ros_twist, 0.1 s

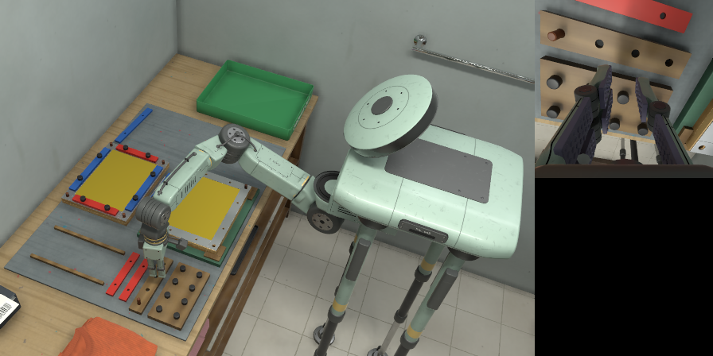R 629 342 101, -1 -1 -100, 26 -97 1, 24. Base. Camera 139 1130 1457, 18 -67 -72, -93 -35 10

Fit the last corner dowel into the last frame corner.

twist: {linear: {x: 0.048, y: 0.226, z: -0.053}, angular: {x: 0.00, y: 0.00, z: 0.00}}
gripper: {position: 0.024}
cmd_vel: {linear: {x: 0.000, y: 0.000}, angular: {z: 0.00}}
